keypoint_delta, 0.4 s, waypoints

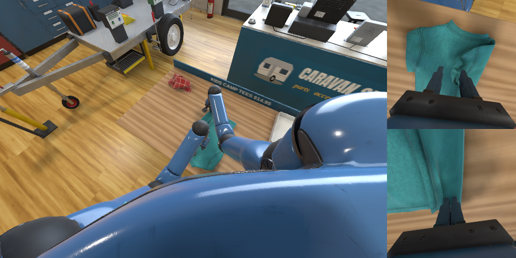R 137 776 561, 7 99 11, -85 0 53, 7. L 34 716 271, 1 100 3, -85 -1 53, 40. Base. Head -18 62. Camera 807, 0 88 47, 100 0 0

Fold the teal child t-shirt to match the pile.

R500509501502500498495500503 L500500500 B500500500
